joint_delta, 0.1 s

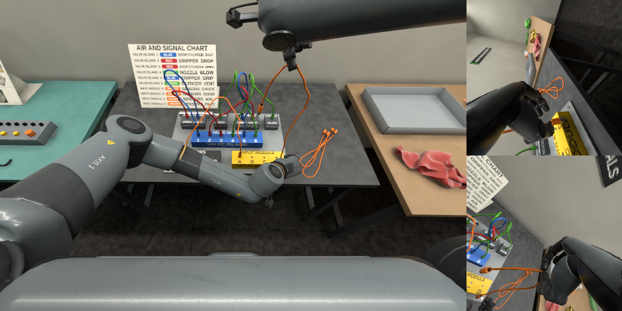R joints 115 66 -95 124 79 -95 87, 537 -143 463, -9 -33 -94, 96 -27 1, 0, tips 18 36 108, 24 52 110, 6 45 63, -14 43 56. L joints 67 17 -107 94 -6 -50 52, 460 -184 111, 64 6 -77, -16 99 -6, 25, tips 17 -26 124, 25 -67 125, 6 -68 124, -14 -67 121. Torso joints 772. Base. Head 0 57. Camera 120 0 714, 54 0 -84, 0 -100 0

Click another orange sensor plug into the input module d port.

R500500500500500500500501t500507497i499493496m500500501r500500500 L492478503459506525502501t500500500i500500500m500500500r500500500 B500500500
